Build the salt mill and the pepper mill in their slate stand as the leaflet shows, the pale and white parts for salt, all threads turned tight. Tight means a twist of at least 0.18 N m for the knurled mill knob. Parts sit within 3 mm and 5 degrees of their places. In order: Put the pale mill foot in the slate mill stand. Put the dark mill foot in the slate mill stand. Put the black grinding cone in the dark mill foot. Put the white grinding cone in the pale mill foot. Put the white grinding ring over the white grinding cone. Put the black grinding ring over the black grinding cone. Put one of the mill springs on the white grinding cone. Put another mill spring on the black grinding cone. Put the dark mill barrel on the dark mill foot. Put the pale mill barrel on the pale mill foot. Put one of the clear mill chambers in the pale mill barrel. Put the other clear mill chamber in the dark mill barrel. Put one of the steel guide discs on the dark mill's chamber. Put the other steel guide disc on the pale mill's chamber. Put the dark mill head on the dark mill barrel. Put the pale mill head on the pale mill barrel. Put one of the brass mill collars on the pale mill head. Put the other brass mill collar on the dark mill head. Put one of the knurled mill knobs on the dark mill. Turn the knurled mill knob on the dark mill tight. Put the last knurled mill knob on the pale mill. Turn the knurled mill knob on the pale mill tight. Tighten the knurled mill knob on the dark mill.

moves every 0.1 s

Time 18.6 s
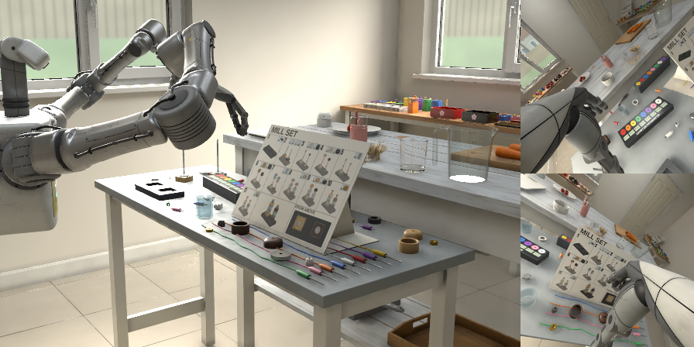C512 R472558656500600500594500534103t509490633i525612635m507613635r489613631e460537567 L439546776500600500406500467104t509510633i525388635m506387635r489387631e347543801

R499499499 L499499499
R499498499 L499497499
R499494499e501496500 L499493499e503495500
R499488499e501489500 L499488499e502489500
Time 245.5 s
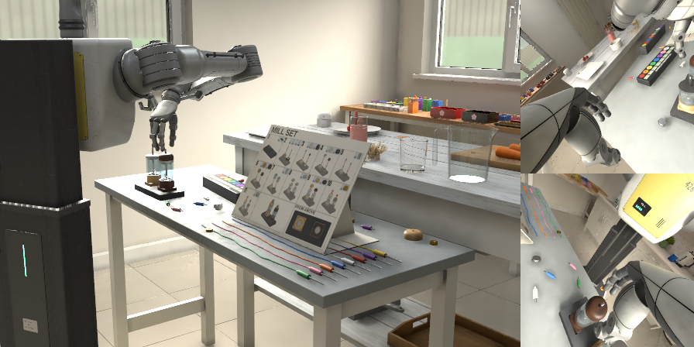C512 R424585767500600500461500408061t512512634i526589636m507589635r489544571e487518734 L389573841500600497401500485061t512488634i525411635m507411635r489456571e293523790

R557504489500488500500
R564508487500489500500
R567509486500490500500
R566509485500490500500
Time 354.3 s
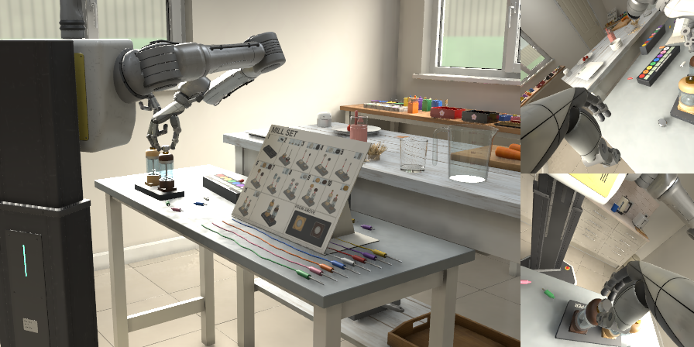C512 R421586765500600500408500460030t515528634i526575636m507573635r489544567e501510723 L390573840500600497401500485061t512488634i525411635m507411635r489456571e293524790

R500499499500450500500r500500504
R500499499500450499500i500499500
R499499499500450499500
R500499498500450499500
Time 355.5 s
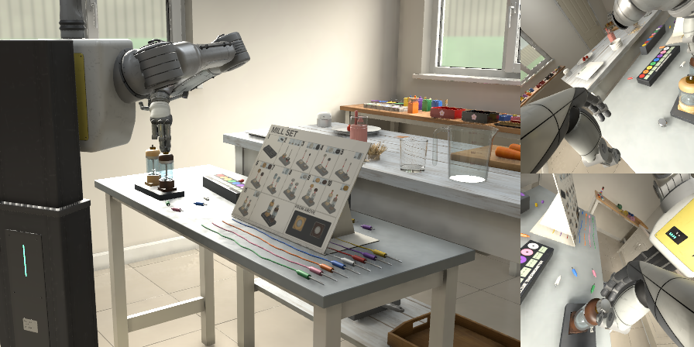C512 R421586765500600501509500400030t515527634i526574636m507574636r489544571e476509740 L390573841500600497401500485061t512488634i525411635m507411635r489456571e293524790

hold
R501499499
R502499500i500496500m500498500r500500501
Ri500493500m500494500
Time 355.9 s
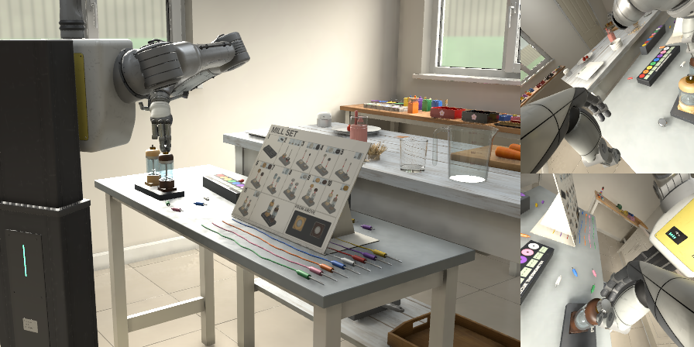C512 R421586765500600500509500400029t515527634i526572636m507573636r489544571e476509740 L390573841500600497401500485061t512488634i525411635m507411635r489456571e293524790

Ri500493500
Ri500493500m500494500
Ri500493500m500494500
Rt500501500i499497499m500499499
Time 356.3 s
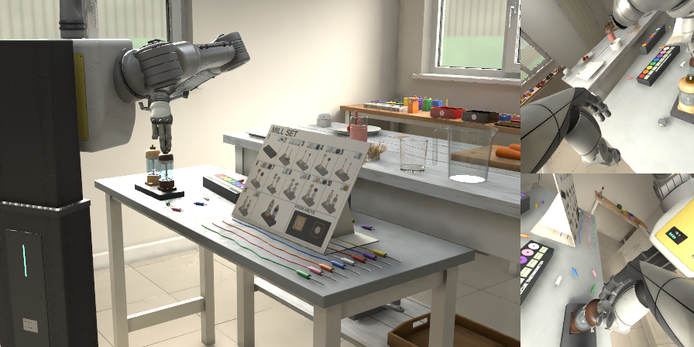C512 R421586765500600500509500400022t515526634i526564636m507566636r489544571e476509740 L390573841500600497401500485061t512488634i525411635m507411635r489456571e293524790

R500499499t502517496i498493497m499494497r500500498
Rt503532489i497487494m499488493r500500497
Rt505540483i497481491m499483491r500500497
R501501498t504537484m499482491r500500497
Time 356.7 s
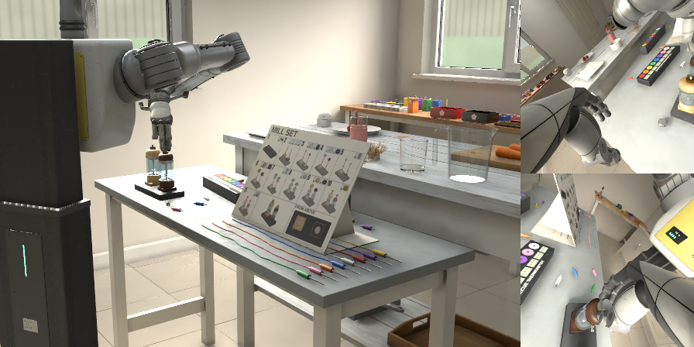C512 R421586765500600500509500400017t515531633i527563635m507566635r489544568e476509740 L390573841500600497401500485061t512488634i525411635m507411635r489456571e293524790

R501503498500502500500t504537484i495481492m499481491r500500497
R500502498500512500500t504536485r500500497
R500502498500523500500t504536485r500500497
R501502499500528500500t504536485i497480492r500501497e516505492
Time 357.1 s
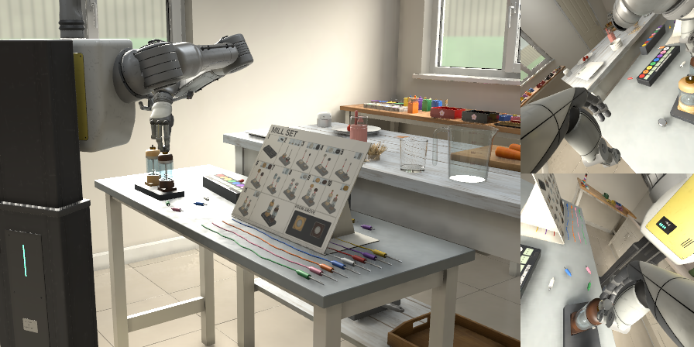C512 R421587765501600501488501401017t515531633i525564635m506567635r489544564e479510739 L390573840500600497401500485061t512488634i525411635m507411635r489456571e293524790

R501502499500527501500t503536485r500501497
R500502499500517501500t503536485r500501497
R500501499500507501500t503536485r500501498
R499501499500502500500t503536485i496486494m500480491
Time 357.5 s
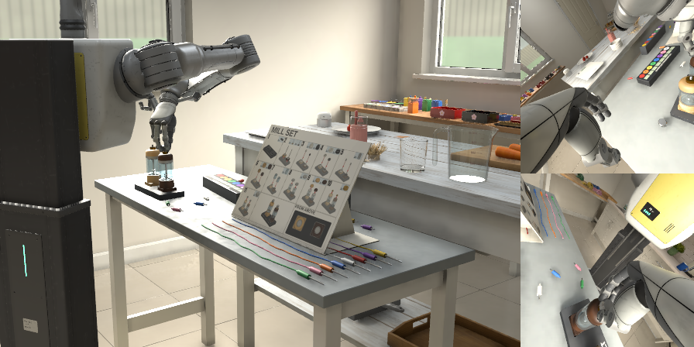C512 R421587765500600500468500405015t515531633i526560634m506567635r489545561e484511736 L390573841500600497401500485061t512488634i525411635m507411635r489456571e293524790

Rt503536485r499502499
Rt503537485
R501501499t503537484
Rt502528490i497489496m497485493
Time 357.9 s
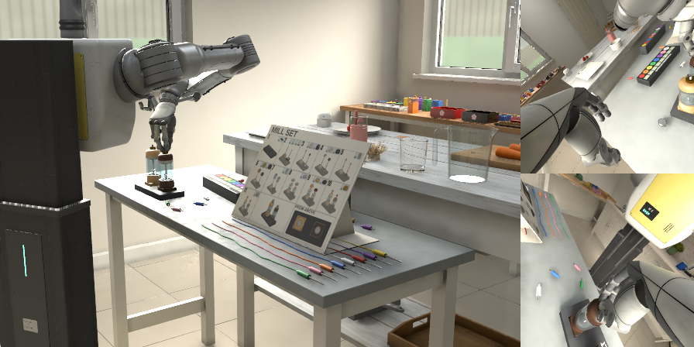C512 R421587765500600500468500405016t515531634i526560634m509567635r488547560e484511736 L390573841500600497401500485061t512488634i525411635m507411635r489456571e293524790

Rt500510498i499496499m499494498
Rt500499500i500501500m501500500
Rm501501500
Ri500501500m501501500
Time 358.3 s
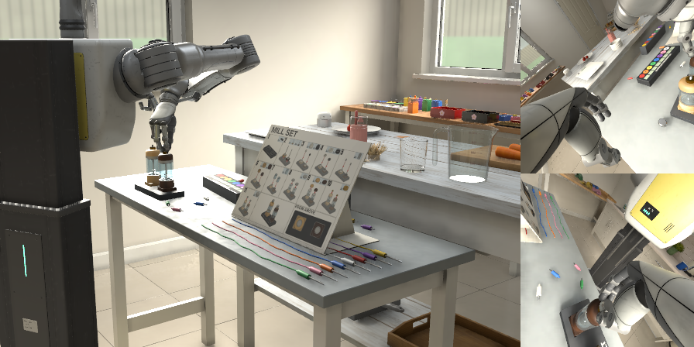C512 R421587765500600500468500405020t515528634i527562635m509568636r488547560e484511736 L390573841500600497401500485061t512488634i525411635m507411635r489456571e293524790

Rt500500499i500501500
Rt500498500i500503500m500502500
Rt499495500i500510500m499506500r501498503
Ri499513500m499507500r500499505
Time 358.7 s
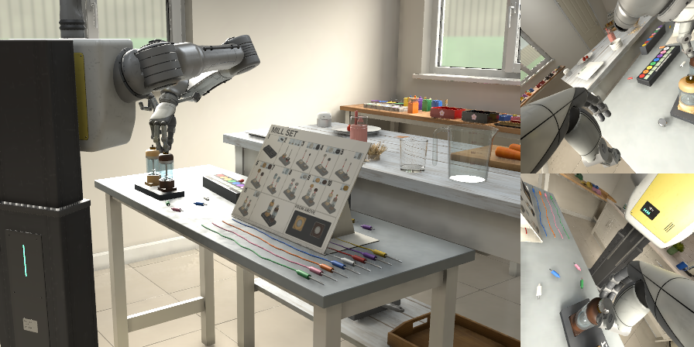C512 R421587765500600500468500405029t514525634i527569635m508573636r489546562e484511736 L390573841500600497401500485061t512488634i525411635m507411635r489456571e293524790

Rt500499501i499512500m499503500r500499506
R500499499500496500500t500502500i499504500r500499506
R501499499500477500500t500503500i500499500r500499505
R500499499500460500500m499500500r500498504
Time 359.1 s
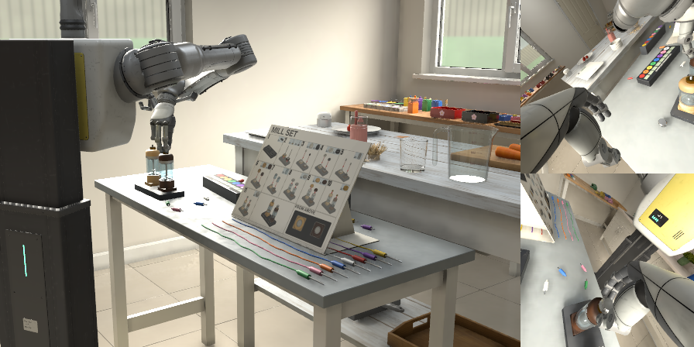C512 R422587765500600500480500402033t515526634i526576635m508574635r489545569e481511738 L390573841500600497401500485061t512488634i525411635m507411635r489456571e293523790

R499496498500468500500m499500500
R499495498t500501500
R501496498
hold
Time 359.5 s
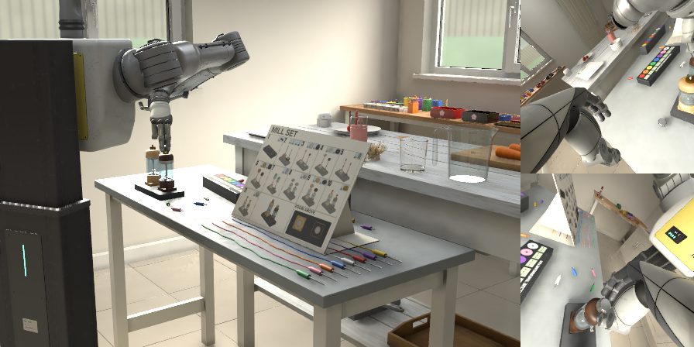C512 R421586765500600500508500400031t515527634i526574635m507574635r489543571e476509740 L390573841500600497401500485061t512488634i525411635m507411635r489456571e293523790

hold
Rm500498500
Rt501504501i500497501m500495500
Rm500495500
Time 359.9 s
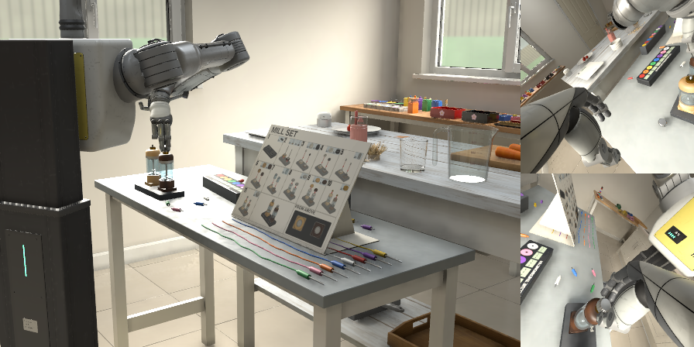C512 R421586765500600500508500400027t515529635i526573636m507571636r489543571e476509740 L390573841500600497401500485061t512488634i525411635m507411635r489456571e293524790

Rt501505500i500495500m500495500
Rt500499500i500493500m500495500
R501499498500499500500m500499500
Rt500499499i499494499
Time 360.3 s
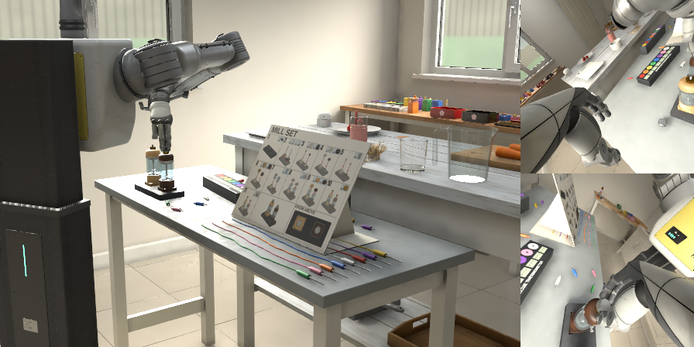C512 R421586765500600500509500400023t515527635i526567636m507568636r489543571e476508740 L390573841500600497401500485061t512488634i525411635m507411635r489456571e293524790

Rt501510498m500496499
Rt503525493i498490497m500489496r500501498
Rt503526492i498489496m499488495r501500497
R500500499t503528490i498487495m499487494r501500497
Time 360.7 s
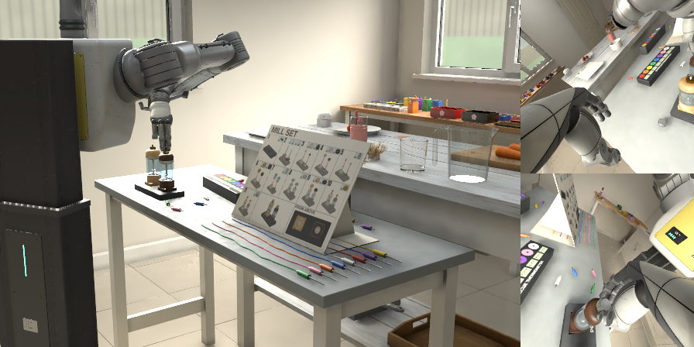C512 R421586765500600500509500400019t515531634i526566636m506566635r489543569e476508740 L390573841500600497401500485061t512488634i525411635m507411635r489456571e293524790

R500502499t503529490i497485495m499486494r500500497
R501503499500502500500t503532488i497483494m500485493r500500497
R501503498500512500500t504535486i496482493m500483492r500500497
R501503498500523500500t504539483i496480492m499482491r500501497
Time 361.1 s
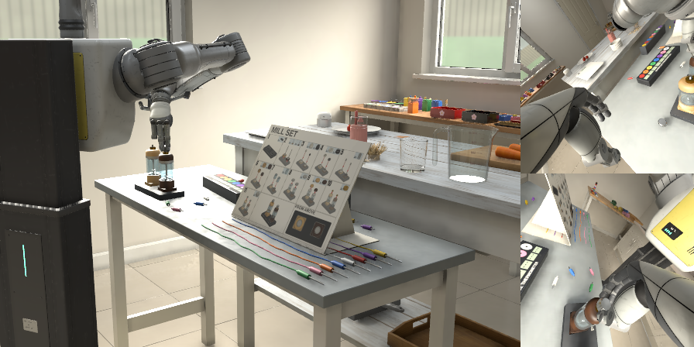C512 R421586765500600500498500400018t515531634i526566636m508566635r489544565e477509740 L389573841500600497401500485061t512488634i525411635m507411635r489456571e293523790

R502503498500528500500t504539483r500501497
R502502498500527500500t504539483r500501497
R500501498500518501500t504538483
Rt504538483r500501498
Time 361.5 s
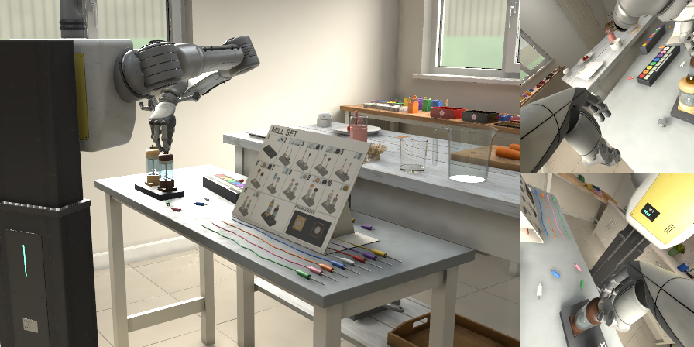C512 R421587765500600500468500405017t515532634i526564635m505565635r489545561e484512736 L390573841500600497401500485061t512488634i525411635m507411635r489456571e293524790

Rt504538483
R500501499t504538483r500502499
Rt503538483
Rt503538483
Rt502529489i497486495m500486494
Rt500510497i499495498m500495498
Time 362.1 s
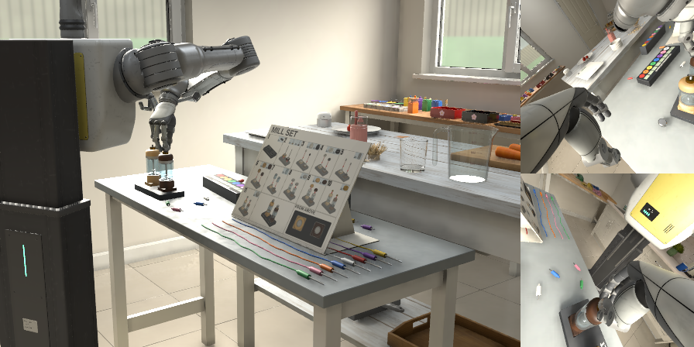C512 R421587765500600500468500405017t515532634i526564635m505566635r489547560e484512736 L390573841500600497401500485061t512488634i525411635m507411635r489456571e293524790

Rt500499500i500501500m501500500
Rm500501500
Ri500501500m500501500
Rt500501500
Rt500498500i500502500m500503500
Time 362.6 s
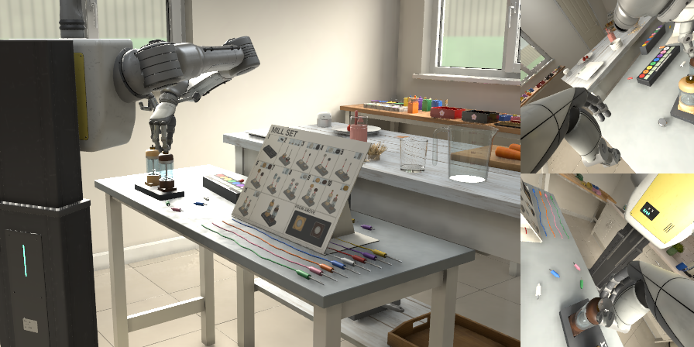C512 R421587765500600500468500405021t515529634i526567635m505567635r489547560e484512736 L390573841500600497401500485061t512488634i525411635m507411635r489456571e293524790

Rt499495500i499508500m500507500r500498503
Ri499509500m501506500r500499505
Rt500499500i499505500r500499506
R501499498500498500500t500502500m501501500r500499506
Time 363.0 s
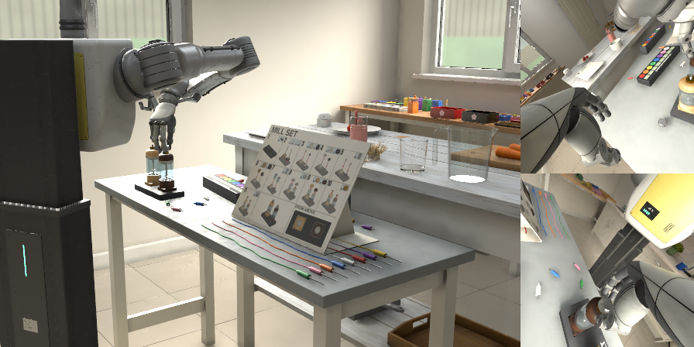C512 R421587765500600500468500405033t514525634i526575635m506574635r489546565e484512736 L390573841500600497401500485061t512488634i525411635m507411635r489456571e293524790

R501499498500486500500i500499500r500499505
R500498499500475500500r500498504
R499496499500480500500
R499495499
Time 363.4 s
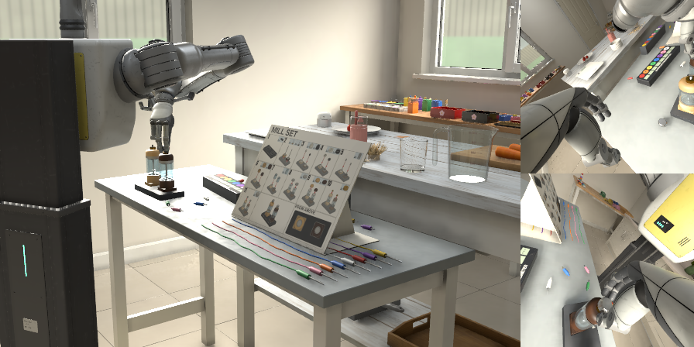C512 R421587765500600500492500400031t515527634i525574635m506574635r489543571e479511739 L389573841500600497401500485061t512488634i525411635m507411635r489456571e293523790

R501496498
hold
hold
Rt500502500i500498500m500498500
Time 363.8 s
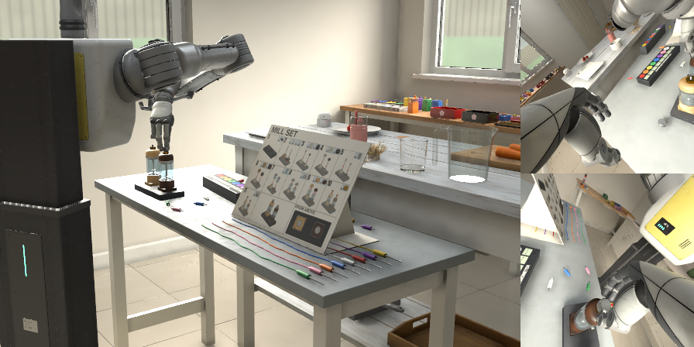C512 R421586765500600500493500400031t515527634i525574635m506574635r489543571e479510739 L390573841500600497401500485061t512488634i525411635m507411635r489456571e293524790

Rt501505500i500495500m500495500
Rt501505500i500495500
Rt500500499i500495500m500495500
Rt500499500i500495500m500495500
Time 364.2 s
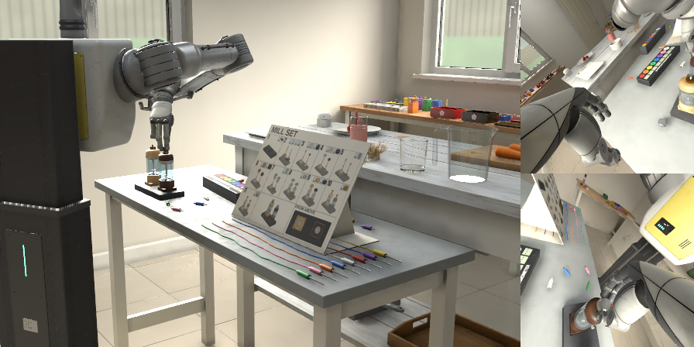C512 R421586765500600500493500400023t515530635i526570635m506570635r489543571e479510739 L390573841500600497401500485061t512488634i525411635m507411635r489456571e293524790

Ri500495500m500495500
Ri500499500m500499500
Rt502516496i499494498m500494497r500501499
Rt503531490i498487495m500488494r500500497
Rt505539483i497481492m499482491r500500497
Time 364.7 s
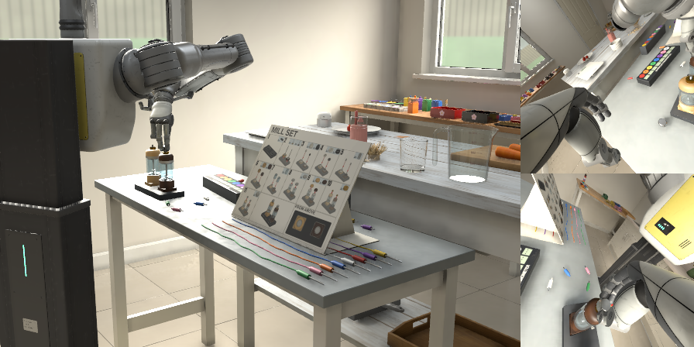C512 R421586765500600500493500400019t515531634i526566635m507566635r489543569e479510739 L390573841500600497401500485061t512488634i525411635m507411635r489456571e293524790

Rt504537484r500500497
R501501499t504538484i496480492m499481491r500500497
R501503499501501500500t504537484r500500497
R501504498501511500500t504537484i496479492r500500497
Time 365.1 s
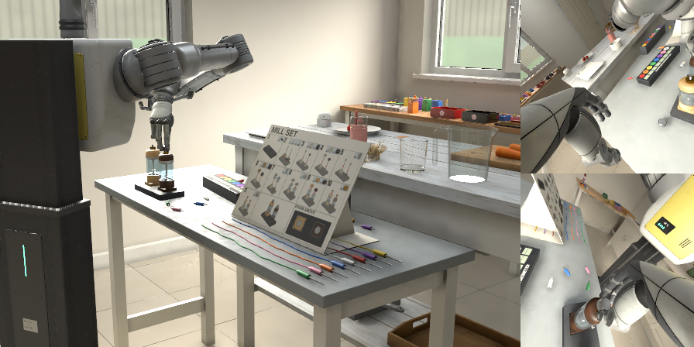C512 R421586765500600500491500400017t515532634i526566635m505565635r489543565e479510739 L389573841500600497401500485061t512488634i525411635m507411635r489456571e293523790

R501503498500522500500t504538484r500501497
R501503498500528500500t504538484r500501497
R502503498500527500500t504538484
R502502498500518500500t504538484r500501498
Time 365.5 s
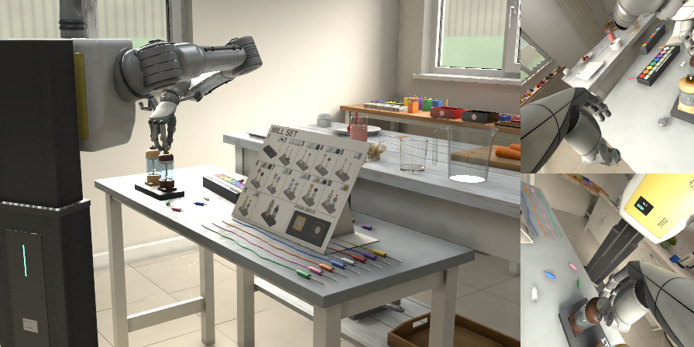C512 R421587765501600500456501410016t515532634i528564635m505565635r489544562e486512735 L390573841500600497401500485061t512488634i525411635m507411635r489456571e293524790

R501502498t504538483i494481492
Rt504537483r500502499
Rt504537483
Rt504537483
Rt504537483
Rt502529490i497486495m501486494
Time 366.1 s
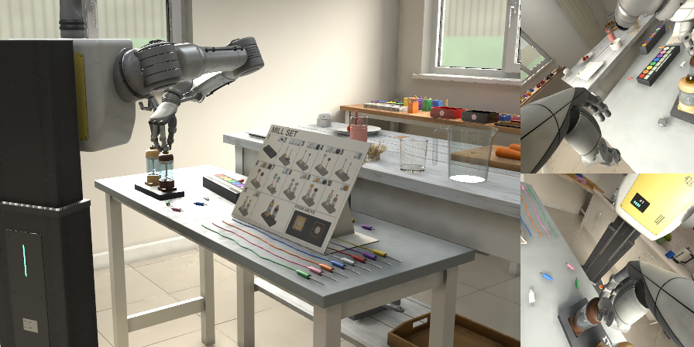C512 R421587765501600500454500411016t516532634i526564635m505565635r489547560e487512734 L390573841500600497401500485061t512488634i525411635m507411635r489456571e293524790

Rt501510497i499495498m500495498
Rt500499500i500501500m499500500
Rm499500500
Ri499501500m500501500
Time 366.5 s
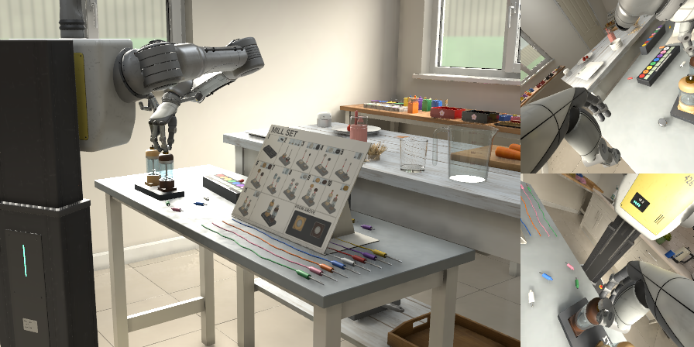C512 R421587765500600500454500411021t515529634i527566635m505566635r489547560e487513734 L390573841500600497401500485061t512488634i525411635m507411635r489456571e293524790

R500500499500501500500t500501500i499501500
Rt500498500i500503500m500503500
Rt499495500i500508500m501507500r500499503
Ri499509500m501507500r500499506
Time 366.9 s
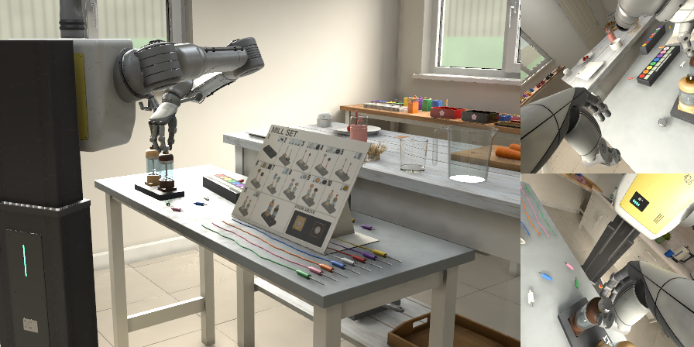C512 R421587765501600500453500412030t515526634i527572635m505572635r489546562e487513734 L390573841500600497401500485061t512488634i525411635m507411635r489456571e293524790

Rt500499500i499505500m501504500r500499506
R501499498500496500500t500502500i499500500m501501500r500499506
R501499499500477500500r500498505e480496512
R500499499500460500500i500499500
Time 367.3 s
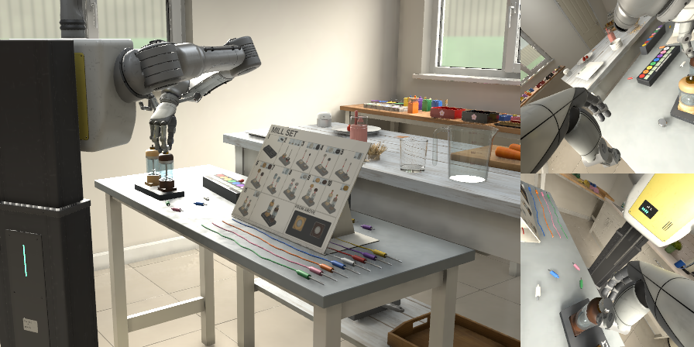C512 R421587765500600500465500406031t515527634i525574635m506574635r490544569e485512736 L390573841500600497401500485061t512488634i525411635m507411635r489456571e292524790

R499497499500468500500r500499502
R500494498
hold
R502498498
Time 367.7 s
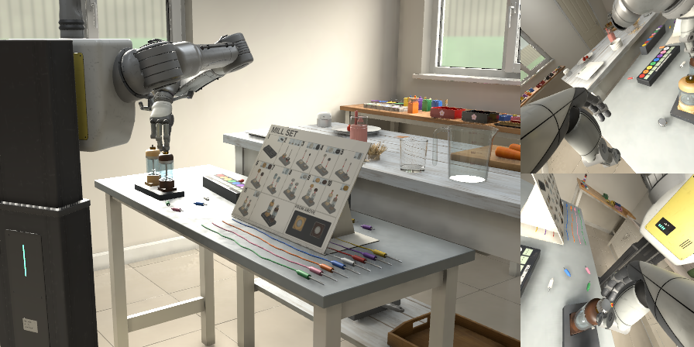C512 R421586765500600500493500400031t515527634i526574635m506574635r490543571e479510739 L389573841500600497401500485061t512488634i525411635m507411635r489456571e293523790

hold
Rt501504500i500497500m500496500
Rt501505500i500495500m500495500
Rt501505500i500495500m500495500
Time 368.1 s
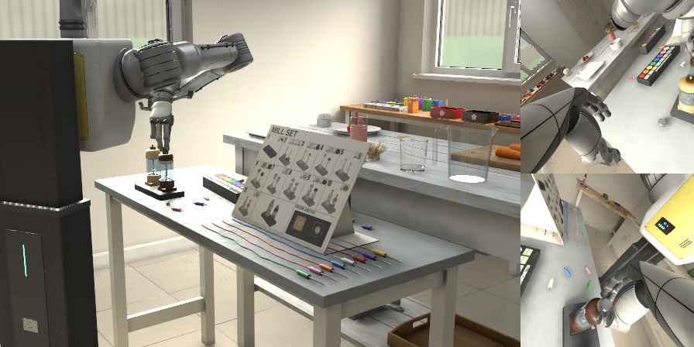C512 R421586765500600500493500400024t515530634i526570635m506570635r490543571e479510739 L389573841500600497401500485061t512488634i525411635m507411635r489456571e293524790

Rt500499500i500495500m500495500
Ri500495500m500498500
Ri500495500m500500499
Rt501509498i499497499m500496498
Rt503524493i498492497m500489496r500501497
Rt503531490i498488495m500486495r500500497
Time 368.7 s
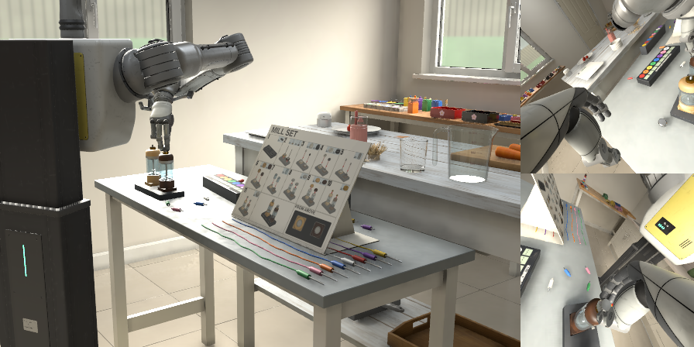C512 R421586765500600500493500400020t515530634i525567636m507567635r490544570e479510739 L390573841500600497401500485061t512488634i525411635m507411635r489456571e293524790

Rt503528490i498487495r500500497
R501500498t503529490i498486495m499486494r500500497
R501503498t503529489r500500497
R500504499500504500500t503530489m499485493r500500497
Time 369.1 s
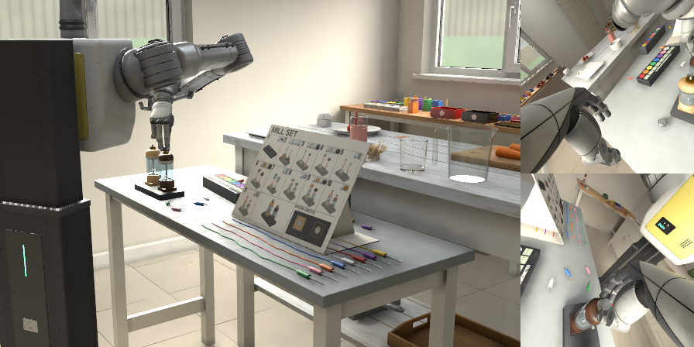C512 R421586765500600500493500400019t515531634i526566635m507567635r490544566e479510739 L390573841500600497401500485061t512488634i525411635m507411635r489456571e293523790

R500503499500513500500t504533487i497484494m499484493r500501497
R501503498500520500500t504537484i496482493m499482491r500501497
R501503498500523500500t504538484m499481491r500501497
R501502498500518500500t504537484
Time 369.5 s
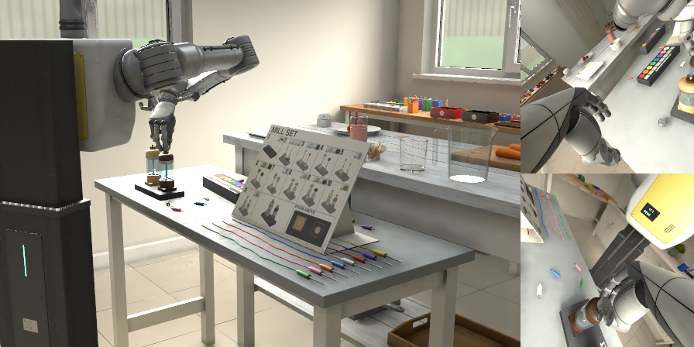C512 R421587765500600500469500405018t515532634i526566635m507566635r489545562e484511737 L390573841500600497401500485061t512488634i525411635m507411635r489456571e293524790

R501502498500510500500t504537484r499501498
Rt504538483
Rt504538483r500501499
Rt504538483
Rt504538483r500501500
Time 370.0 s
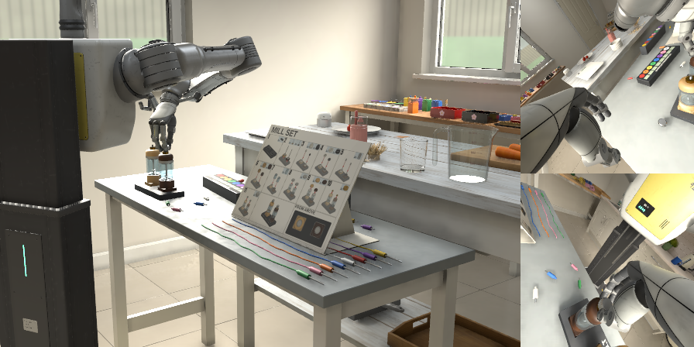C512 R421587765500600500462500408017t515532634i526564635m507566635r489546560e485512736 L390573841500600497401500485061t512488634i525411635m507411635r489456571e293524790

Rt504538483
Rt502520494i498492497m499490496
Rt500501500i500499500m500499500r500499500
Rt500499500i500501500m500501500
hold
Rt500500499i500501500m500501500
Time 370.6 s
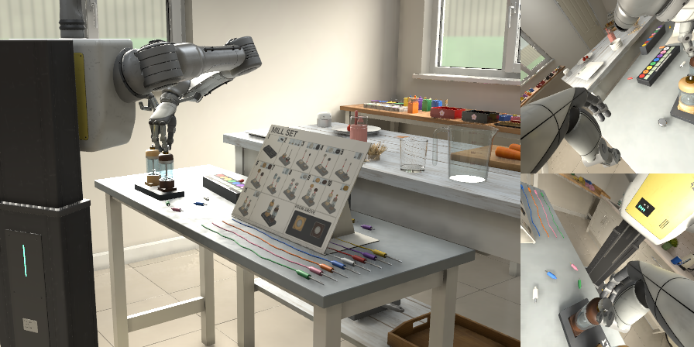C512 R421587765500600500461500408021t515529634i526566635m506568635r489546560e485512735 L390573841500600497401500485061t512488634i525411635m507411635r489456571e293524790

Ri500501500
Rt499496500i500505500m500505500
Ri499508500m501507500r500499505
Rt500498500r500499506
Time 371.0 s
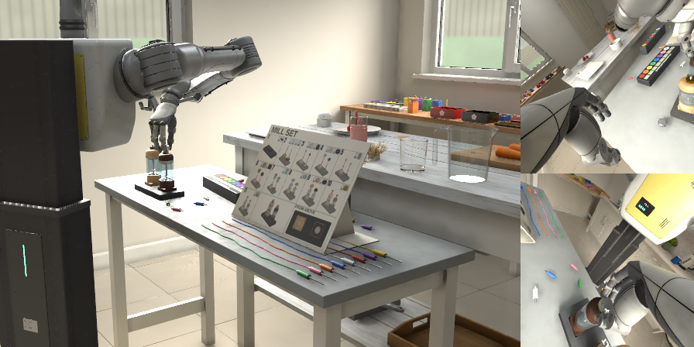C512 R421587765501600500461500408031t515526634i526573635m507574635r489545563e485512735 L390573841500600497401500485061t512488634i525411635m507411635r489456571e293524790

Ri500503500m500502500r500499506
R501499498500491500500t500501500m500499500r500499506
R501499498500474500500
R500499499500462500500r500499503
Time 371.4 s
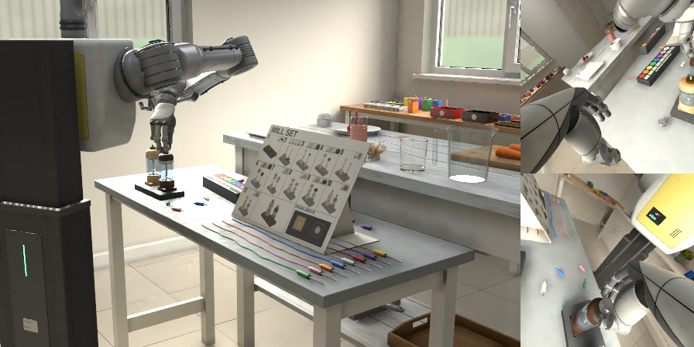C512 R421587765500600500484500401031t515527634i526574635m507574635r489544570e482512737 L390573841500600497401500485061t512488634i525411635m507411635r489456571e293523790

R499499499500458500500
R499497499500466500500
R500495498500482500500
R501495498
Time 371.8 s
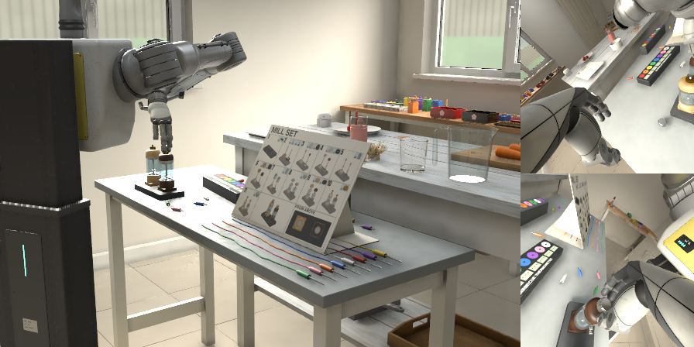C512 R421586765500600500522500402031t515527634i526574635m507574635r489543571e474509741 L389573841500600497401500485061t512488634i525411635m507411635r489456571e293523790

hold
hold
Rt500501500m500499500
Rt501504500i500496500m500496500
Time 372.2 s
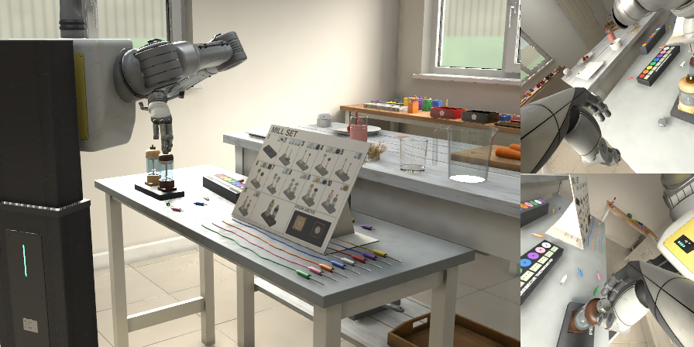C512 R421586765500600500523500403030t515527634i526574635m507573635r489543571e474508741 L390573841500600497401500485061t512488634i525411635m507411635r489456571e293524790

Rt501504500
Rt501504500i500496500m500496500
Rt500499500i500496500m500496500
Ri500496500m500496500
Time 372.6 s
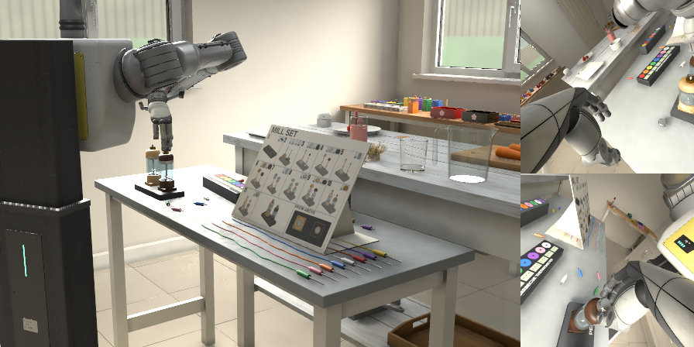C512 R421586765500600500522500403024t515528634i526569635m507568635r489543571e474508741 L390573841500600497401500485061t512488634i525411635m507411635r489456571e293524790

Ri500496500m500501500
Ri500496500
Rt501507499i499498500m499497499
Rt502521494i498492497m499489496r500501498
